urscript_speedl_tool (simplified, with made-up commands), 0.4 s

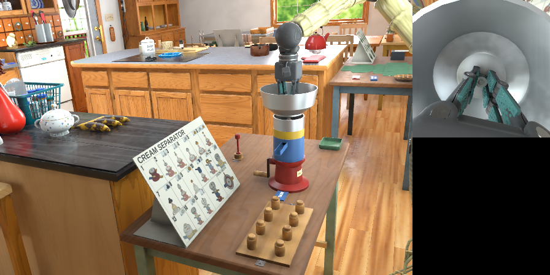R 263 356 1287, 0 100 0, -83 0 56, 18. Base. Camera 668, -2 34 94, 100 7 0

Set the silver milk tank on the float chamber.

speedl(in_tool([-0.004, -0.003, 0.019, 0.00, 0.00, 0.00]), a=5)
rq_move(234)
set_base([0.000, 0.000, 0.000])
